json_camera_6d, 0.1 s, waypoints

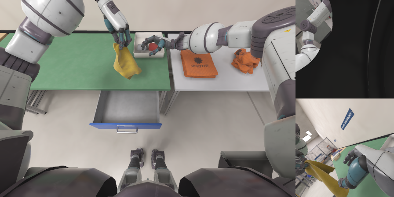R -3 -335 690, -78 62 -7, -62 -74 25, 60, tips 21 17 153, 30 98 154, 5 98 154. L -139 -276 513, -7 41 91, -84 -51 17, 0, tips 18 -51 153, 31 -67 155, 5 -66 154. Base. Head 0 63. Camera 1514, 0 -46 -89
{"right": {"position": [-0.003, -0.335, 0.690], "rotation": [-0.108, -0.239, -0.965, -0.619, -0.743, 0.254], "gripper": 0.060, "thumb": [0.021, 0.017, 0.153], "index": [0.030, 0.098, 0.154], "middle": [0.005, 0.098, 0.154]}, "left": {"position": [-0.139, -0.276, 0.513], "rotation": [-0.536, 0.753, -0.382, -0.841, -0.514, 0.166], "gripper": 0.000, "thumb": [0.018, -0.051, 0.153], "index": [0.031, -0.067, 0.155], "middle": [0.005, -0.066, 0.154]}, "base": [0.000, 0.000, 0.000], "head": [0.001, 1.099]}

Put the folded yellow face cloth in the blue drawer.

{"right": {"position": [-0.013, -0.340, 0.692], "rotation": [-0.118, -0.221, -0.968, -0.610, -0.753, 0.247], "gripper": 0.060, "thumb": [0.021, 0.017, 0.153], "index": [0.030, 0.097, 0.154], "middle": [0.005, 0.097, 0.154]}, "left": {"position": [-0.139, -0.274, 0.511], "rotation": [-0.594, 0.715, -0.370, -0.802, -0.566, 0.193], "gripper": 0.000, "thumb": [0.025, -0.083, 0.138], "index": [0.029, -0.044, 0.144], "middle": [0.007, -0.056, 0.148]}, "base": [0.000, 0.000, 0.000], "head": [0.001, 1.099]}
